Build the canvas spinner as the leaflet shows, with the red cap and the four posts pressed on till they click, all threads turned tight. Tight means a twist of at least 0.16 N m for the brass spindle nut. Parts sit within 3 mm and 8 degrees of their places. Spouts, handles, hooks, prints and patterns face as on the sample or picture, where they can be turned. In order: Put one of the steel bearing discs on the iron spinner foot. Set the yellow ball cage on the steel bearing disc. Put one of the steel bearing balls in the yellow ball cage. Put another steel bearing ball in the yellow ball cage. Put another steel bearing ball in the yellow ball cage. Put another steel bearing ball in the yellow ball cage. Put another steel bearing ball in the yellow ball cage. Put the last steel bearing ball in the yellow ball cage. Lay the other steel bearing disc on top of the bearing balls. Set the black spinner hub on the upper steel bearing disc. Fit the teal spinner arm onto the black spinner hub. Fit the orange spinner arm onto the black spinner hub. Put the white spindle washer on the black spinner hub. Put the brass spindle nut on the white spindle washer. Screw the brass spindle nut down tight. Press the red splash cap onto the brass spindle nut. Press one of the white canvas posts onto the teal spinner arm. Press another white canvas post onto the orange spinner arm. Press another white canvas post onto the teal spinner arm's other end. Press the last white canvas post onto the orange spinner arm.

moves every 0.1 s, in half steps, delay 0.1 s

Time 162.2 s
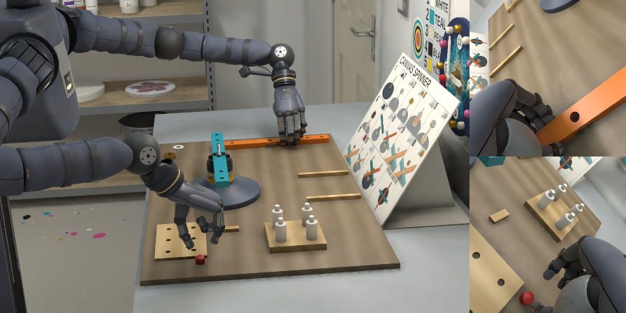C521 R473668574500600500594500534018t515523624i515570625m506544575r490540567l478539559e382611526 L520676733504600500494500600021t514472624i521436626m503436625r488436621l472441609e444617768

L500468500
L500454498
L500442498
L500426500500500502500i499534484
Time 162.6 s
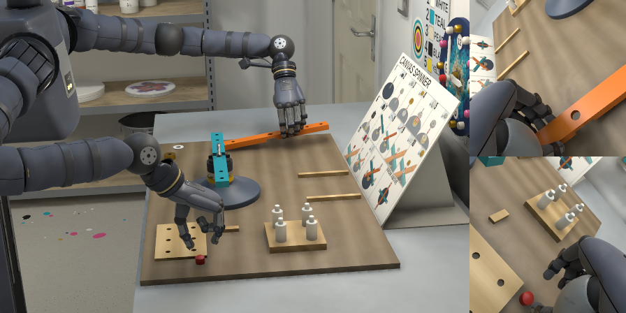C521 R473668574500600500594500534018t515523624i515570625m506544575r490540567l478539559e382611526 L521669733505600501494500600021t517471624i520435626m503436625r488437621l472441609e444614769

L500416500
L500408498e507454507
L497408494500498504500
L490418477
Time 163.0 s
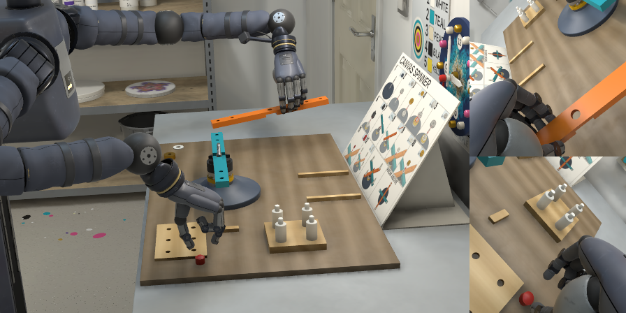C521 R473668574500600500594500534018t515523624i515570625m506544575r490540567l478539559e382611526 L521651733504600501494499600021t517471624i521435626m503436625r488438621l472441609e444607771

L481436454
L475462432498500502500
L469484419498500504500
L465498413
